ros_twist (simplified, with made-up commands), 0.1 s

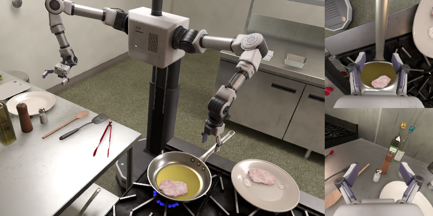R 564 -299 214, 90 41 -12, 43 -87 26, 96. L 411 580 135, -7 1 -100, 28 96 -1, 65. Camera 1325 843 917, -72 -42 -55, -55 83 8

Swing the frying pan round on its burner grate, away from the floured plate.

right_twist: {linear: {x: 0.000, y: 0.004, z: 0.001}, angular: {x: 0.00, y: 0.00, z: 0.00}}
right_gripper: {position: 0.096}
left_twist: {linear: {x: -0.032, y: 0.012, z: -0.107}, angular: {x: -0.01, y: 0.06, z: 0.00}}
left_gripper: {position: 0.061}
